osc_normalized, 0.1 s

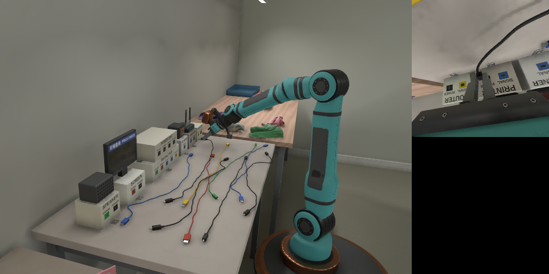R 737 -103 54, 70 13 -71, -18 98 0, 11. Camera -219 1263 602, 54 -78 -31, -81 -58 4

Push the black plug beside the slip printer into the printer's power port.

[0.030, 0.009, -0.007, 0.000, 0.003, 0.057, 1.00]
